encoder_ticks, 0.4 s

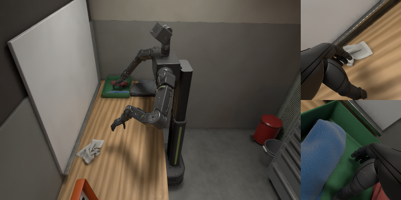R joints 42 63 -96 59 -2 -1 102, 448 -525 44, 0 0 -100, 99 -15 0, 81, tips 13 -10 103, 18 89 104, 3 89 105, -11 90 102, -24 88 86. L joints 34 67 -74 124 14 -59 77, 413 240 182, 0 -1 -100, -100 -1 0, 70, tips 12 2 104, 18 -81 106, 3 -81 105, -11 -81 102, -23 -80 89. Torso joints 917. Base. Camera 314 1357 1254, -10 -80 -59, -99 10 2
2523,2768,954,2719,2026,2040,3208,81,13,-10,103,18,89,104,3,89,105,-11,90,102,-24,88,86,2431,2805,1211,3463,2202,1379,2924,70,12,2,104,18,-81,106,3,-81,105,-11,-81,102,-23,-80,89,917,0,0,2048

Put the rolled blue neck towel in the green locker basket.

2470,2728,1017,2657,2011,2057,3192,81,13,-10,104,17,90,105,3,89,105,-11,90,102,-24,88,86,2431,2805,1211,3463,2202,1379,2925,69,13,2,105,18,-80,106,3,-81,105,-11,-81,102,-23,-79,90,918,0,0,2048
